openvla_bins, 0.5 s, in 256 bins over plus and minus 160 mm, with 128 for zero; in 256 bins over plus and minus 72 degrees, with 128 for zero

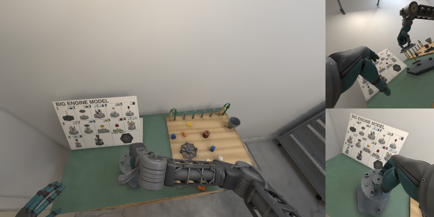R -134 223 528, -34 65 68, -26 -76 60, 19, tips 15 23 124, 15 70 125, 7 45 63, -11 43 55. L -390 344 457, 34 -13 93, -27 93 23, 96, tips 15 12 123, 21 -106 124, 4 -106 125, -13 -107 122. Base. Camera 722, 0 -62 -78

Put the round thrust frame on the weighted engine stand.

127 156 163 128 128 128 11 128 128 128 128 128 128 128 128 128 128 128 128 128 128 128 128 128 128 255 128 128 128 128 128 128 128 128 128 128 128 128 128 128 128
